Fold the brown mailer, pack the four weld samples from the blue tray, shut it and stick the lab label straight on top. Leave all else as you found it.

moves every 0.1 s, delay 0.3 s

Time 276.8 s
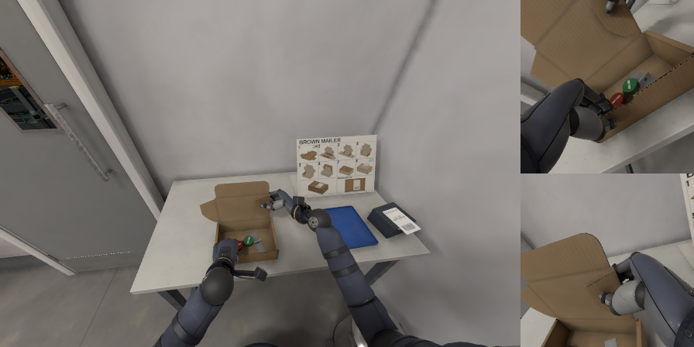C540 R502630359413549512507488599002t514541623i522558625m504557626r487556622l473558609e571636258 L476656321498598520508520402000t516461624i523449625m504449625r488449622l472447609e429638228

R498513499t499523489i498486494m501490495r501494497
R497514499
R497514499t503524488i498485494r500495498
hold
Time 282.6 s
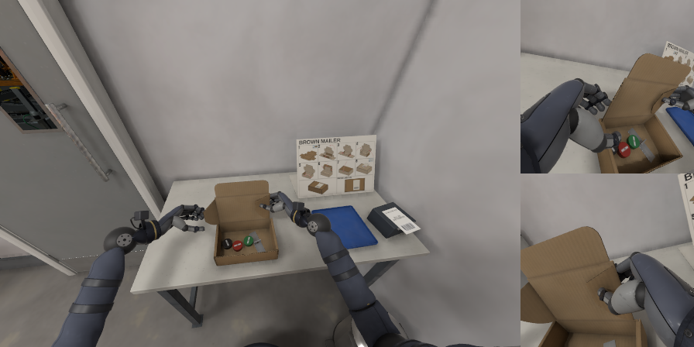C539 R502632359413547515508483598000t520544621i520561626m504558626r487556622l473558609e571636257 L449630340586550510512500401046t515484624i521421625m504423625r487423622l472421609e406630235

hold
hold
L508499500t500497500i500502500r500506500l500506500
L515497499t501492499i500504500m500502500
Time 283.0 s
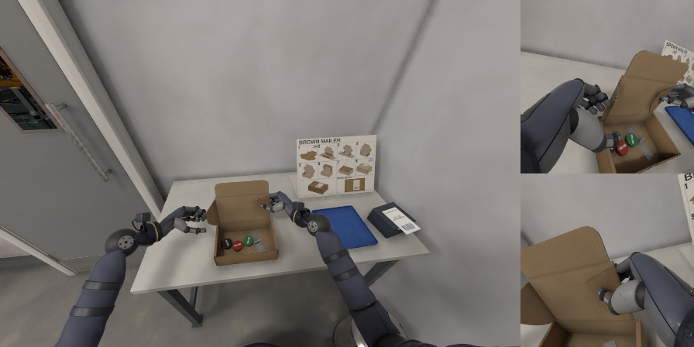C539 R502632359413547515508483598000t520544621i520561626m504558626r487556622l473558609e571636257 L450630339586550510512500401045t515484624i520423625m504423625r487423622l472421609e406630234

R496510499 L518496500t501491499r500501500l500501500
R497508499 L517496502t500492499i501505500m500503500
R498505499 L510498503t499504501i501500500m500501500
R499503498499499499500 L504500501i501499500
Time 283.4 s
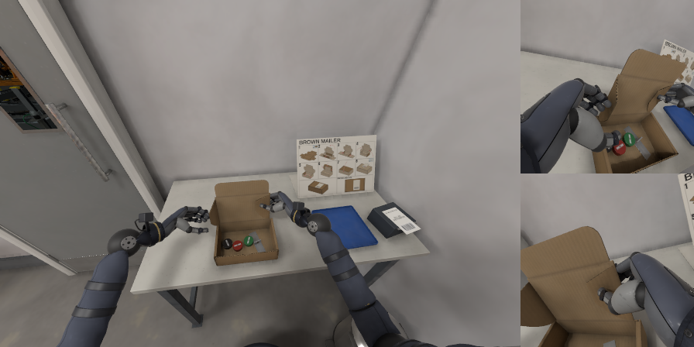C540 R502632359413547515508483598000t520545621i520561626m504558626r487556622l473558609e571636257 L453629338586550510512500401042t515481624i520424625m504424625r487427622l472425609e407631234

R500503494504500500500 L501502495502500502500
R500504489509500501500 L501503490503500504500t500502500i501497500
R500505486512500501500 L501504488504500505500
R500506486513500501500 L502505488504500504500
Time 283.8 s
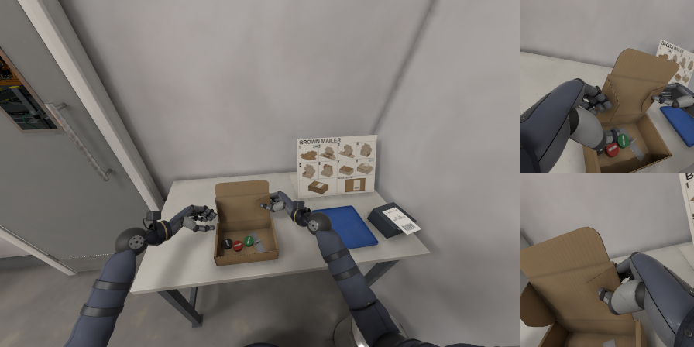C540 R502631359413548514507484598000t519544621i520561626m504558626r487556622l473558609e572636257 L458628338586550510511499401037t515479624i521428625m504426625r487425622l472423609e409632234

R500506487513500501500 L502507489504500504500
R499507487512499501500 L502507490504500505500i500498501
R499507488511499501500 L501507491503500505500
R497507489510500502500 L502507492503500504500
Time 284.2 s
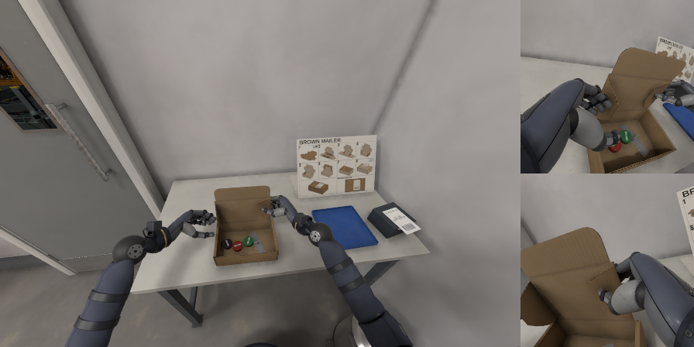C540 R503632355412543522507467594000t519544621i520561626m504558626r487556622l473558609e577636251 L458630334583555513512506401040t515481624i521426625m504426625r487425622l472423609e409632228

R500510490510501501500e550463536 L502508492503499504500
R504512491510501500500 L502509491503499504500
R504514490511500501500 L501510491503500504500
R503515489512500501500 L502510492504500505500i500501500
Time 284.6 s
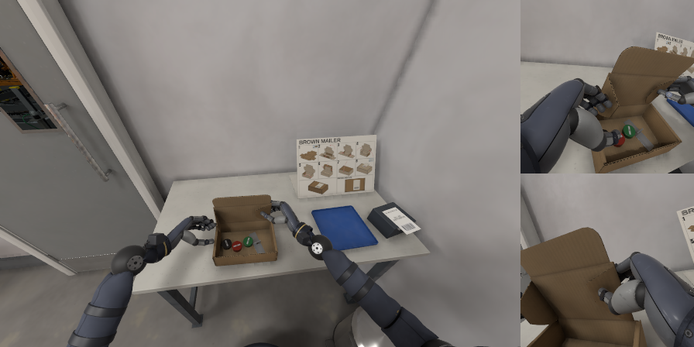C540 R502632350411536528508451587000t519544621i520561626m504558626r487556622l473558609e594628255 L458633330579560516511512401040t515481624i521425626m504426625r487425622l472423609e409632223

R503516490512500501500 L502510493504499505500
R503517491511500501500 L502511493503499504500
R503518492511500501500 L502512493503500504500
R503519493511500500500 L502512494504500505500i501501499
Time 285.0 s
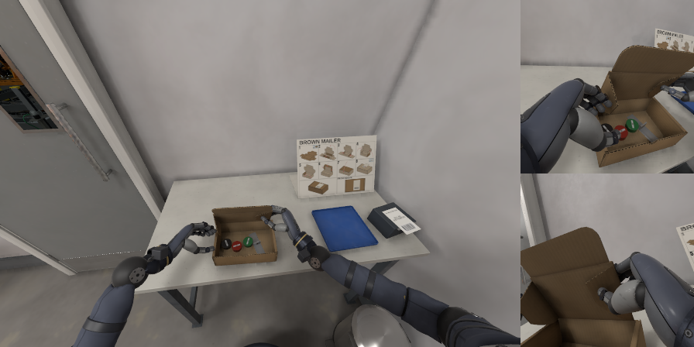C540 R503634346411528535510435576000t520545621i520561626m504558626r487556622l473558609e604619265 L459637326574564520512518402040t515481624i521425626m504426625r487425622l472423609e411632217

R503518495509500500500 L499503496504500507500
R503517497506500500500 L492485497504501511500
R503516499504501500500 L490470498504502515500
R503515500503501500500 L494463499504503516500e491499514
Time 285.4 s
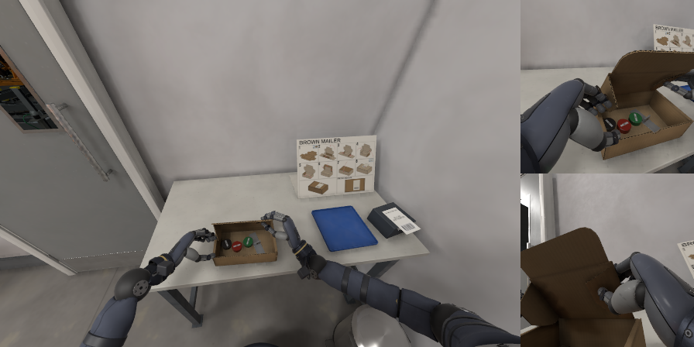C539 R503637343410519539511423563000t520545621i520561626m504559626r487557622l473558609e602620266 L459641323570567524511523403040t515481624i521425626m504426625r487425622l472423609e412632211

R502513500502500500500 L502460500505503515500
L509458501506502514500
L517461503506501515500i499499500
L525468506505500515500
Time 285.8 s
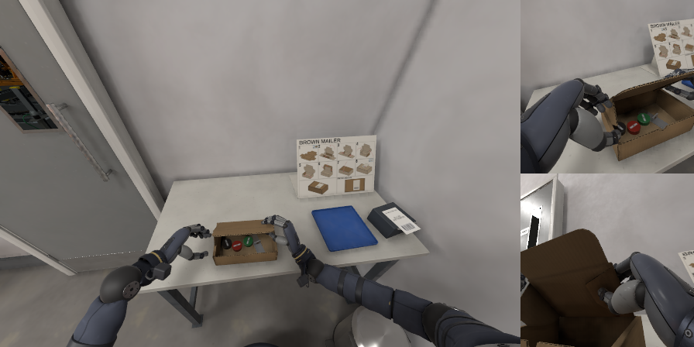C539 R504640341410513541512416553000t519545621i520561626m504559626r487558623l472559609e599622267 L456634321558577528505531405039t515481624i522426625m504426625r487425622l472423609e409631213

L532479510505497514500
L539492513505495513500i500500501
L544500514505494512500e542509529
L546502514505493511500e529502532
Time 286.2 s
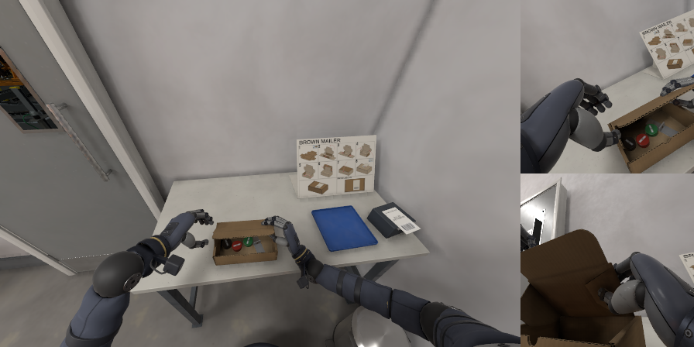C539 R504640341410511541512414550001t519544621i520561626m504559626r487558623l472559609e599622268 L460617321540585534494539408040t515481624i521426625m504426625r487425622l472423609e411633227

L545503514505492511500e517495540
L544504515505493511500e514490546
L536503512504495509500e513489539
L519502507502497505500e507493521
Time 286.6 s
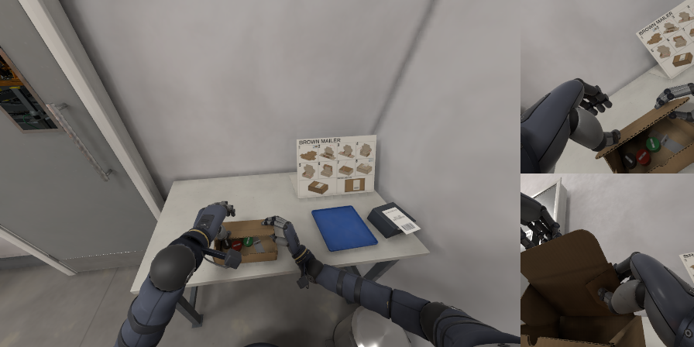C539 R504640341410511541512414550001t519544621i520561626m504559626r487558623l472559609e598622268 L479613327518588544494546411040t515481624i521426626m504426625r487425622l472423609e426636242

hold
hold
hold
R502509501499501499500 L502507496499499500500
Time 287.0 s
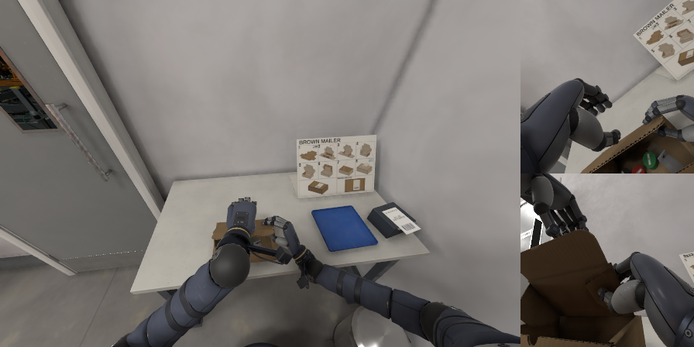C540 R503640340410511541512414550001t519544621i520561626m504559626r487558623l472559609e598622267 L492614331503586550495550414040t515481624i521426626m504426625r487425622l472423609e431632257

R502509500500501500500 L504514491499498500500
R502509499500501500500 L504516489500498500500
R502508498500501500500 L503517489500498500500
R502507498500501500500t501522489i500485494l501499500 L503518489
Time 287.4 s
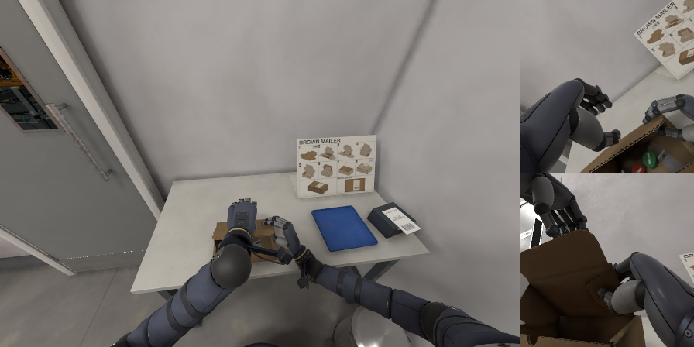C539 R504640340410511541512414550001t519544621i520561626m504559626r487558623l472559609e598622267 L493614331503587550495550414040t515481624i521426626m504426625r487425622l472423609e432633256

R502505499501500500500 L502519491500499500500
L502520492
R501501501t502524488i499488495m500489495 L501521494501500500500t501504500
L500523497502500500500t501506501e488500489
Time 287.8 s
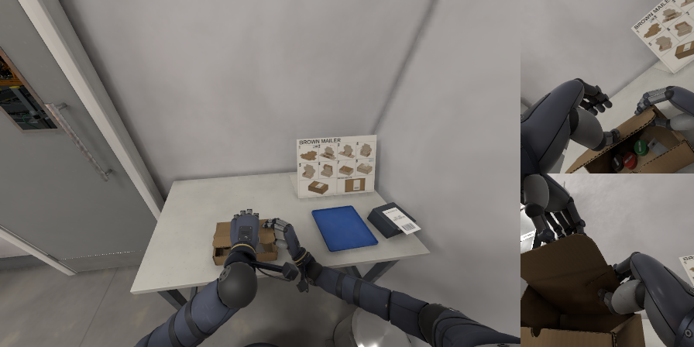C540 R504642339410510542512413547001t518543622i521559625m504559626r487559623l472560609e598622266 L494622325501587550498550413038t514479624i521426626m504426625r487425622l472423609e431635249

Rt504526487i499491496m500491496 L499524501503500500500t502508501
Ri500493497l502498499 L499523505504500500500t502510502
Rt507529486i500495499 L499523509505500500500t502510502
Ri500497499r502490496 L499520514505500500500
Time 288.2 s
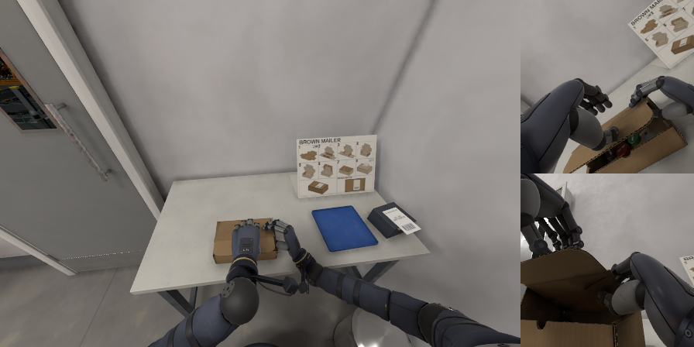C540 R504643338410510542511412546002t516540623i521556624m504558626r486559623l472560609e597622266 L495630322501586551499551414034t514475623i521426626m504426625r487425622l472423609e428636243

Rt508530485l502498499 L498517517504500500500t502506501
Rt509530485 L498513519
Rt509531484m501492496l501499500 L498510519t502502500
Ri500494498r501493497l501500500 L498505513t502499500
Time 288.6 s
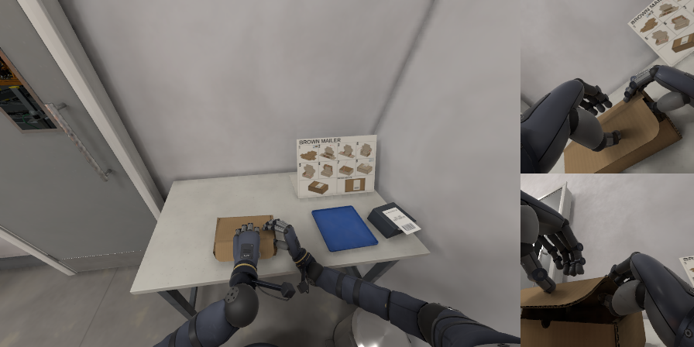C540 R504643339410510542511412546003t515538624i521555624m503558626r486561624l472561609e598622266 L494637324501583556499556417041t515482625i521426626m504426625r487425622l472423609e425636240

R500500498499500501500i499492497
Rm501491496l500499500 L499502502t500495499i500503499m500501500r500506500l500507500
Rl499500500 Lt500491499i500505499m500502500
Ri500491497r501495498 Lr500505500l500505500
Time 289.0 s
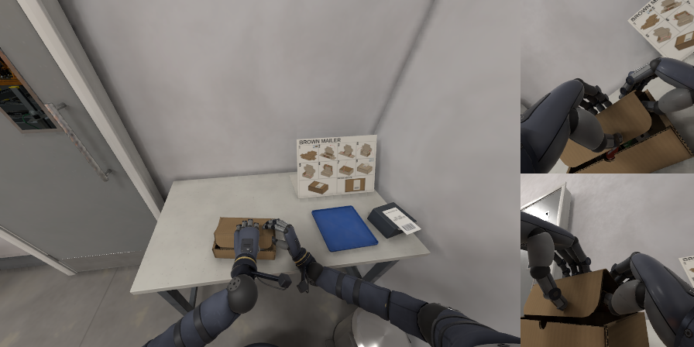C540 R504643339410510542512412546002t518541623i521558625m504558626r487558622l473560609e597622266 L494641331501581558499558419045t515486625i521426626m504426625r487425622l472423609e425635243

Lr500502499
hold
hold
R500502498500500500500 L499503502497501500500r500501500
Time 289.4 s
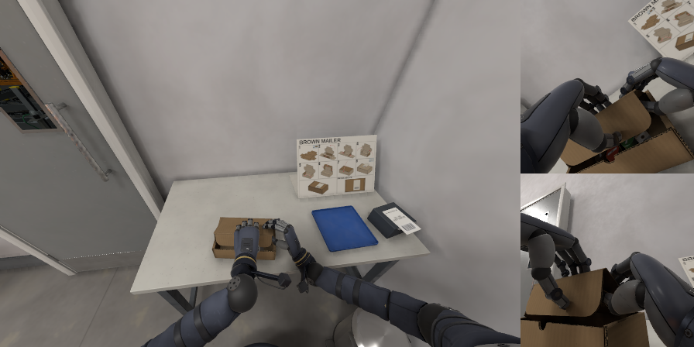C540 R504643339410510543512412546002t518541623i520558625m504558626r487558622l473560609e597623266 L494641332501581558499558419042t515484624i521427625m504426625r487428622l472429609e425635243

R499504497501500500500t507529484 L500504504495503501500t501494500
R499506497502500500500 L500505504494504501500t501496500i500502500
R500507497502499500500 L500505505493504500500t501496499i500501500m501500500
R500508498502499500500 L500505505493504500500t500497499m500499500e495496512
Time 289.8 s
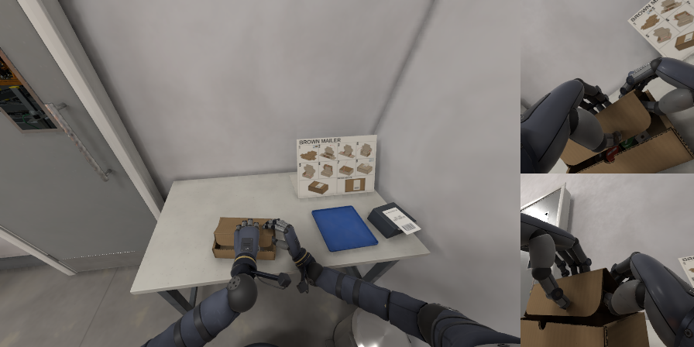C540 R504643339410510543512412545002t518541623i521558625m504558626r487558622l472561609e597623266 L494641332502582557498557418041t515483625i521427625m504427625r487428621l472429609e425635243

R500511500501500500500 L501508507493504501500i500501500e495496511
R501504506 L502503506499500500500t501494500i500503500m500501500e501501499
Rt508529483r500498499 L501503505r501500500e503502495
Lt502494500e501501498
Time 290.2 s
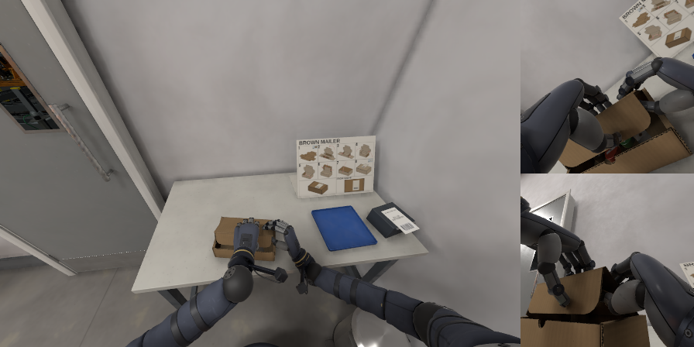C539 R505643340410507543512409540001t519541623i521558625m504557626r488557621l472561609e596624270 L494641334505586551493551414043t515485624i521427625m504426625r487428622l472429609e423634249

R501504506498500500500 Lm500503499r500501500
hold
R501504506499500500500
Lt501497500m500501500
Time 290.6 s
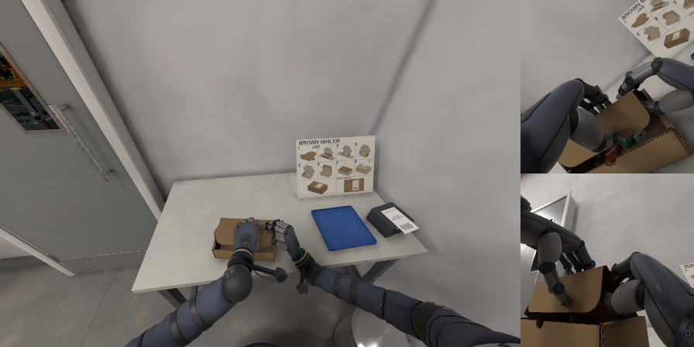C539 R504643340410507543513409540001t520542622i521559625m504557626r487557621l472561609e596624270 L494641334505586551493551414042t515483624i521426626m504425625r488428622l472429609e423634249

Li500503500
R501503507496500496500
R500502507494500490500 Li500502500
R500500503493499487500 Lt501497500
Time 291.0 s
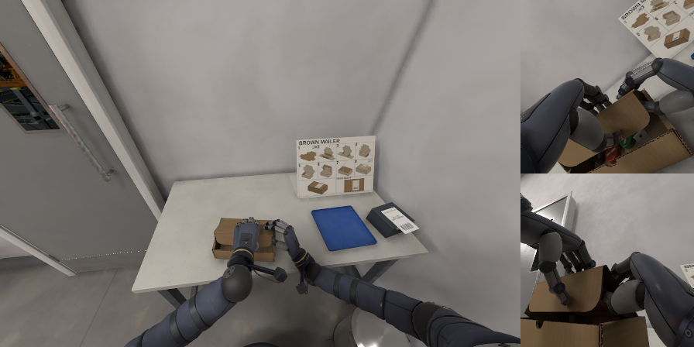C539 R504643340410506543512409540001t520542622i521559625m505557626r487557621l472561609e596624270 L494641334505586551493551414042t515483624i521426626m504426625r487428622l472429609e423634249

R500499498493499487500 L501501500
R500501496495500491500 L501502498501501500500
R500505497 L501504499m500501500
R500508498 L500506500500501500500
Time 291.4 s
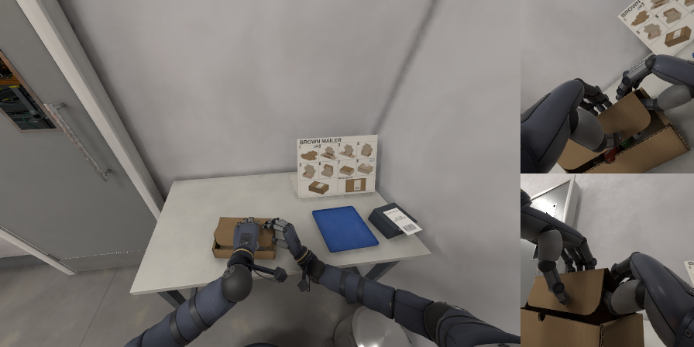C540 R504643339411520542501411545001t520543622i521560625m505559627r487559622l472561609e601620266 L494642332505586550493550414044t516485625i521426626m504426625r487428622l472429609e423634246

R500509498 L501506500501502500500
R500508498t506528484m500488495 L501506499501502500500
R500508499 L501506499500502500500t501492499i500503499r500501500
R500507499 Lt501491499i500504499
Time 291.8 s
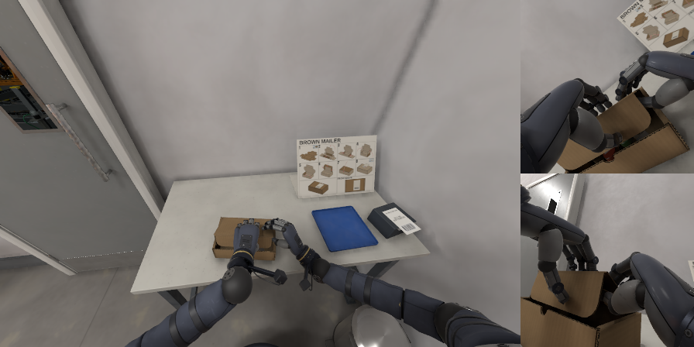C540 R505644338413528541494413548002t520543622i521560625m505559627r487559622l472561609e603619266 L494643332505586551492551415044t515486625i521426626m504426625r487428622l472429609e422634246

L501503501500501500500
Lr500502500
Lt500492499
Rt506525486i499492497m500489495r501495498
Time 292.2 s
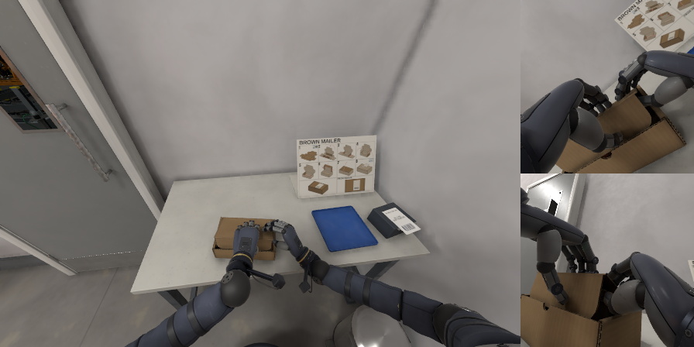C540 R505646338413528541494412548002t519542622i521559625m505560627r487560622l472561609e603619266 L494644332506585552490552415044t516485625i521426625m504426625r487429622l472429609e421634245

R500503501t503511495i500497499m500495498r500498499
R499502501t500499500i500501500m500501500r500501500 L500501501
R499501502498499500500t500498500i500502500m500502500r500502500l500502500
R500500502t500498500i500503500m500503500r500503500l500504500 Lt500494500
R500498502t500497500i500504500m500504500r500504500l500505500
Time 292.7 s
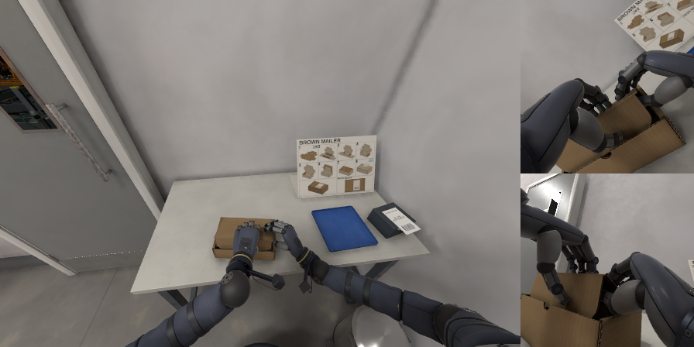C540 R505646338413528541494412548002t519542622i521559625m505560627r487561622l472561609e603619266 L494645332506585552490553416044t516485625i520426625m504426625r487429622l472429609e421634245

R500497501t499492500i500506500m500505499r500505500l500505500
R508495499t497490501i500503500m500503499r500502500 Lt499495499i501503500
R519493495t497491501m500501499
R526491494t497494501 Lt499496499
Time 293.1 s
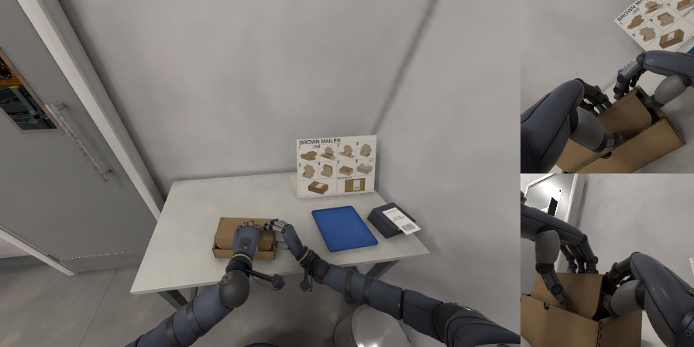C540 R504646338413529540494413549011t519537623i521563625m505564627r487564622l472564609e603619266 L494644331506585552490553416043t516485625i520426625m504426625r487429622l472429609e420634244

R527489494t497497501m499499500
R525488495t499500500 Lt499494499
R523486497t500503500m500499500 Lt499492499i500504499m500502499
R520482499 L498500501495501501500t499491499i500505499r501502499
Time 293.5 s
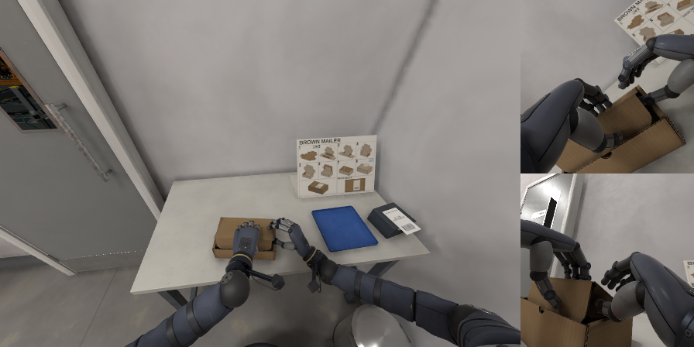C540 R511643336413529540494413549025t515526624i521566625m505566626r487566622l472568609e609615264 L494644331507585552490553416044t516485625i521426626m504426625r487429622l472429609e420634244

R518478499t501503500 L495498500489501502500
R516476500 L494498498486501502500m500502500l500501500
R514476500 L495500496485501502500i500505499m500503500r500501500
R508484500 L497504494486501502500
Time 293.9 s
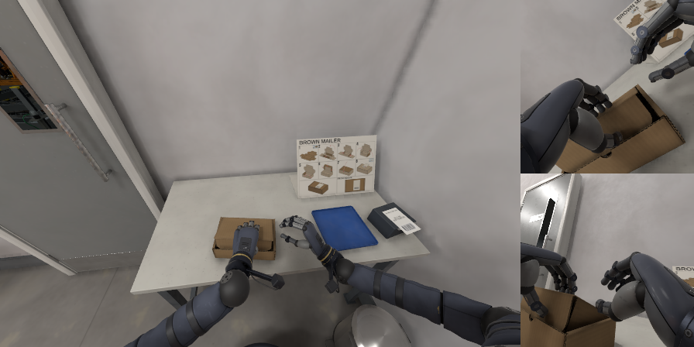C540 R521636335413529540494413549024t514527625i521566625m504565626r487566622l472568609e617607261 L494644331506587550489550414043t516484624i521426625m504426625r487430622l472430609e420634245

L499507493487501502500t500497500i500504500l500501500
L500510493490500501500t500501500m500501500e502498507
R500500500 L500511494493500501500t500504501i500496501m500498501r500494500l500493500e501499504
L500512495494500501500e501500500
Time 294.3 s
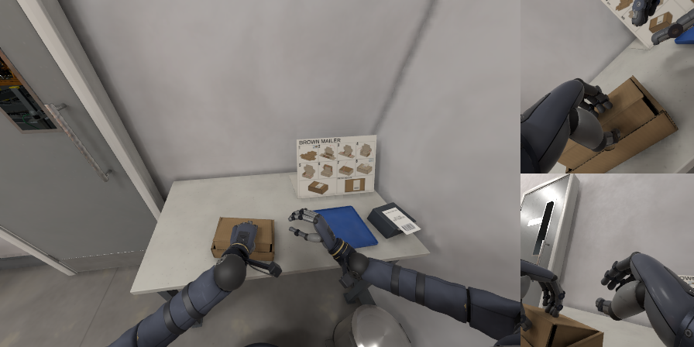C540 R527627335413529540494413549022t515528625i521566625m504565626r487566622l472568609e623599260 L492645329504595531486531406035t515478624i521429625m504427625r488431621l472430609e421632250

L500508497i499496500m500497501
Li499499500m501499500l500498500
hold
Li500501500
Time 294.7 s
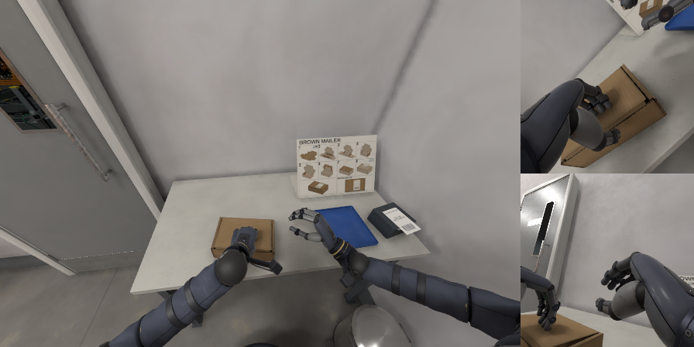C540 R527627335413529540494413549022t515528625i521566625m504565626r487566622l472568609e623599260 L492649326503598519486519403039t515480624i521426626m504425626r488427621l472425609e421632252

L500502500m500501500
R501499499 L500505499
L499506498499501500500m500501500
R500499500500501500500 Lm500502500
L500495500m500502499
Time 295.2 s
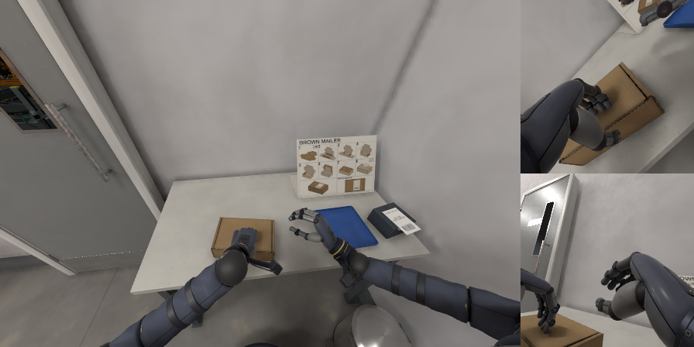C540 R527627335413529540494413549022t515528625i521566625m504565626r487566622l472568609e623599260 L492650326503598518486518403041t515481625i521425626m504424625r488425621l473423609e422632252

L500483500m500503499
R500500500 L500473500
L500471500m500500501
L500478500
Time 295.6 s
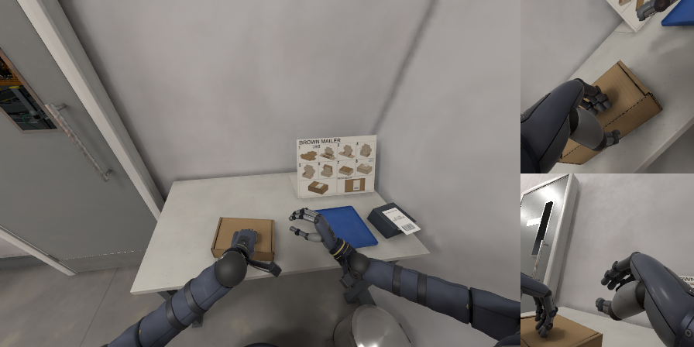C540 R527626335413529541494413549022t515528625i521566625m504565626r487566622l472568609e623599259 L492651325503598517485517403041t515481625i521425626m504425625r488425621l473423609e421632251

L500489500
hold
L500500500
hold
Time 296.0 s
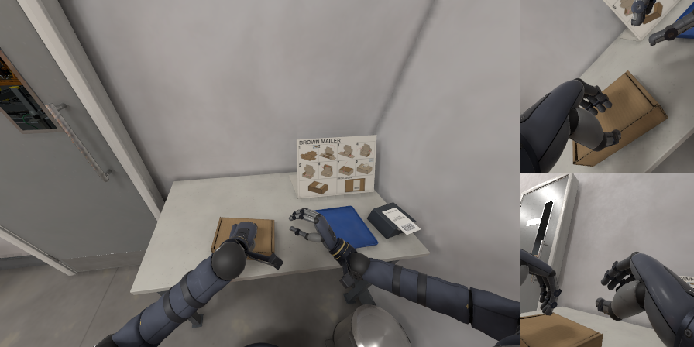C540 R527626335413529541494413549022t515528625i521566625m504565626r487566622l472568609e623599259 L492640325503598517485518403040t515481625i521425626m504426626r488425621l473423609e423631256

hold
hold
L500499499
hold
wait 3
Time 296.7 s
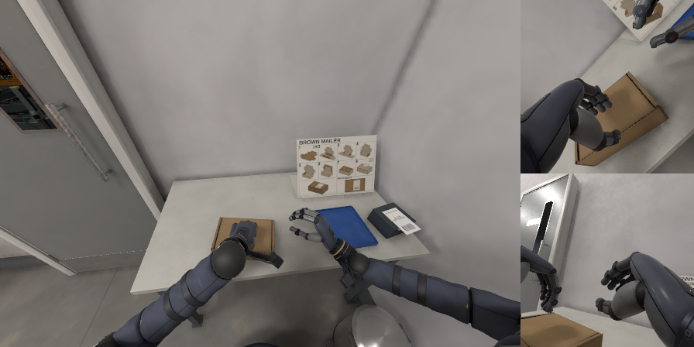C540 R527626335413529541494413549022t515528625i521566625m504565626r487566622l472568609e623599259 L492639325503598517485518403040t515481625i521425626m504426626r488425621l473423609e423631256

R501498502502500500500
R503496506504501500500
R505493510505501500500e498504499
R508490514507502500500e497507497
R511487517509503500500e496508497
R514485520511504500500e495508498
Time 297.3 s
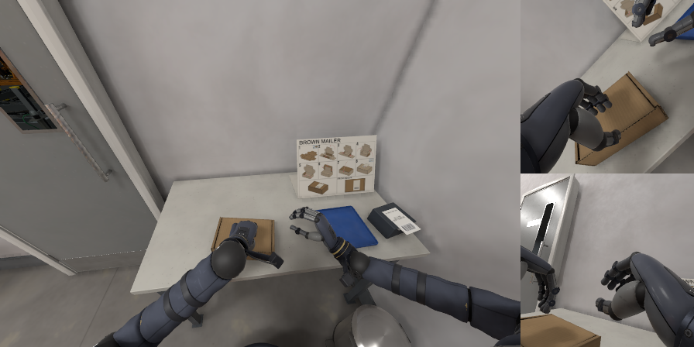C540 R528626336414528542495412547022t515528625i521566625m504565626r487566622l472568609e623599260 L492639325503598517485518403040t515481625i521425626m504426626r488425621l473423609e423631256

R518484522512505499500e494509497
R522483524513506498500e493511496
R527483524514507497500e492512495
R533484524514508497500e492513494
